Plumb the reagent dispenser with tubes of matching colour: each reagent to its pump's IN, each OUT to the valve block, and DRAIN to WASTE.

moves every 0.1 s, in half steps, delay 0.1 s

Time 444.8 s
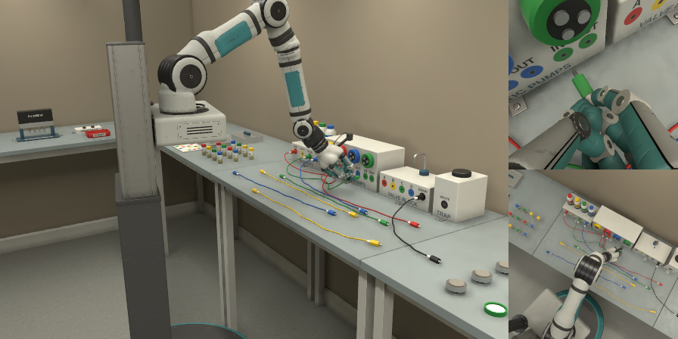C516 R579632681566575503438556445019t500530593i510497648m496492630r507488612l491497648e509489660

hold
hold
hold
R503498501503504505500
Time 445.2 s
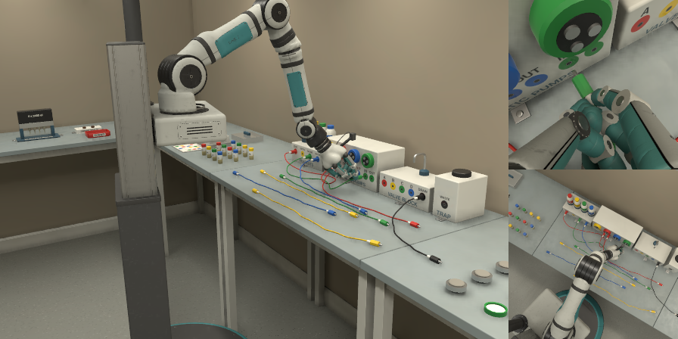C516 R581632682566575503438556445019t500530594i510497648m496492630r507488612l491497648e509489661

R505498504503506510500
R509496507502504508500
R508498505
R508498502
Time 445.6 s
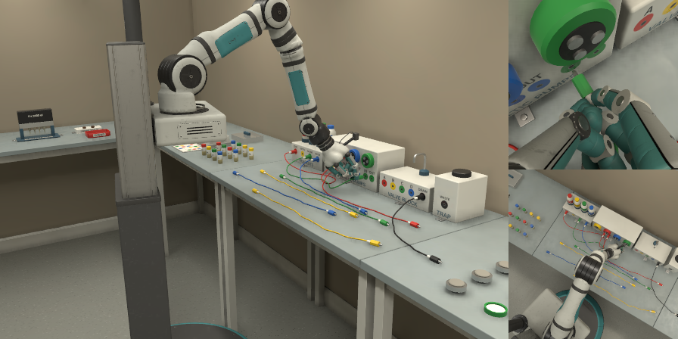C516 R582632683562579502434554447019t500530593i510497648m496492630r507488612l491497648e509489660

R508498502501500497500
R509498504507502489500
R510498506513500478500
R511496507517500469500
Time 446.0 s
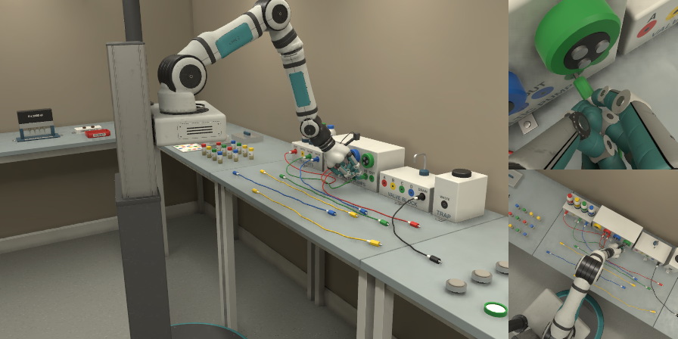C516 R585632684570572506440563451019t500530594i510499648m496492630r507488612l491501647e510491661

R514496508518500468500i497499498l501497499
R511496507513500478500i496497498l501494500
Ri498496499l500493501
Ri499495501
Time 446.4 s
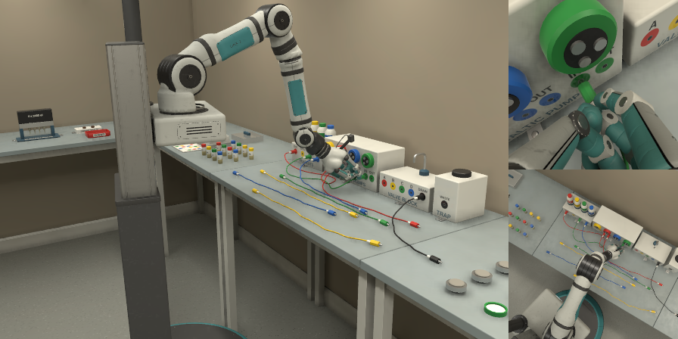C516 R585632685577563510447572455019t500530593i510501646m496492630r507488612l491504646e511495662

Rt500497505
R511494503501500495500t500498507i500495501m491490483r506495482
R515494505509500483500l500492502
R520494509516498472500i500494501l499492502
